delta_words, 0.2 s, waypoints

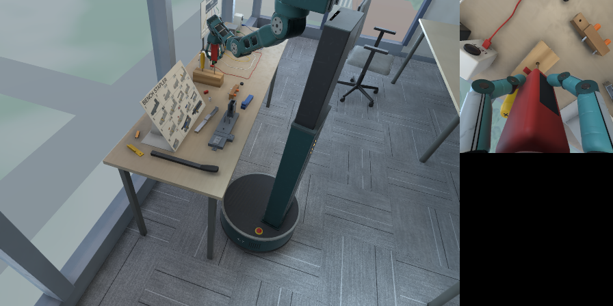R -34 827 1608, 1 100 4, -9 5 -100, 41, tips 0 -27 151, 24 14 152, -28 16 153. Base. Camera 1024, 5 72 69, 100 -7 0

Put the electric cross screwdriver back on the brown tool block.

R down 39 near 1 tipnear 1 close 15t500522490i472486484m532482483 B500500500
